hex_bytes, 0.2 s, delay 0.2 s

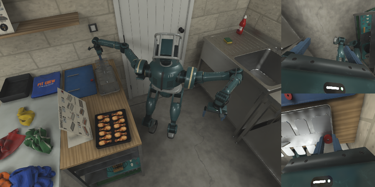R -494 1018 1485, 0 100 0, -40 0 92, 26. L 447 972 651, 0 100 0, -95 0 32, 110. Base. Camera 1998, -4 73 68, 100 6 0

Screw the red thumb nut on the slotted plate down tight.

804801801807804D3EDCA800800800800800800000800800800
